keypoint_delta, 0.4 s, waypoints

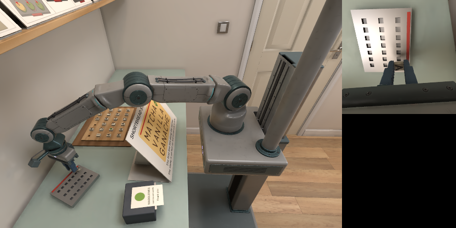R -443 648 436, 3 100 -2, -93 3 35, 19. Base. Camera 710, -2 64 77, 100 3 0

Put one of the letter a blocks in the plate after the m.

R500504496490500502510499499 B500500500
